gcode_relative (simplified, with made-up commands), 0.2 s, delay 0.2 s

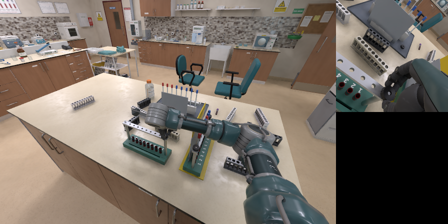R 546 -259 187, 0 0 -100, 62 -78 0, 21, tips 14 27 124, 25 65 126, 6 62 125, -10 42 56, -22 42 51. Base. Head -29 35. Camera 131 -47 657, 71 -39 -58, -48 -88 0

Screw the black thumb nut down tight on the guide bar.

G91 G1 X-0.7 Y0.4 Z0.0 A0.1 B0.0 C19.8 S36.1
M100 (thumb) -0.1 -6.2 0.0
M100 (index) -1.0 6.7 -0.4
M100 (middle) 0.0 8.8 0.1
M100 (ring) 0.1 0.0 3.2
M100 (little) -0.1 -1.1 1.3
